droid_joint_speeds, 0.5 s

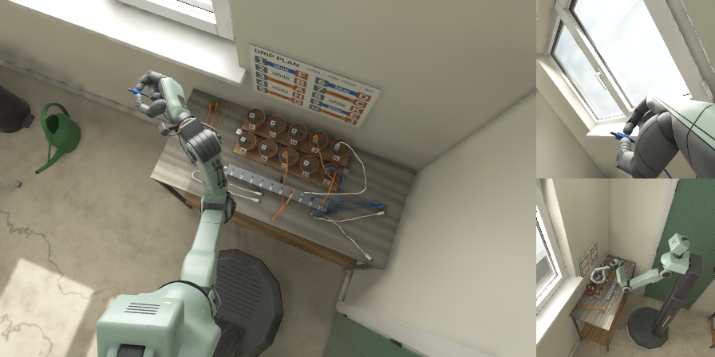R joints -18 42 128 43 -93 65, 539 369 567, -15 94 -32, 97 20 14, 0, tips 23 41 128, 25 67 131, 8 54 76, -13 51 68. Torso joints 594. Base. Camera 231 -148 1519, 22 10 -97, 38 -92 0

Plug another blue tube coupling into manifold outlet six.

[-0.32, 0.45, 0.14, -0.91, -0.34, 0.26, 1.00, 0.000, 0.000, 0.000, 0.000, 0.000, 0.000, 0.000, 0.000, 0.000, 0.000, 0.000, 0.000, 0.000, 0.000, 0.000, 0.000]
